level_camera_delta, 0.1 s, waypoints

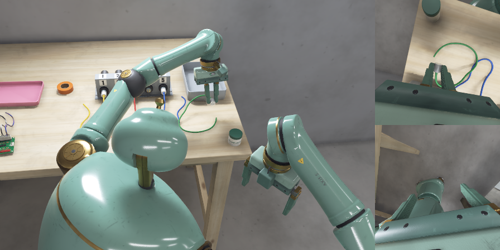R 226 727 525, -1 100 0, 74 1 -68, 110. L 127 829 1008, 12 96 -23, -98 7 -20, 18. Camera 908, 3 69 72, 100 -5 0

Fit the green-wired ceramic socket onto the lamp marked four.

R500500500499500499500 L488499502500481499482
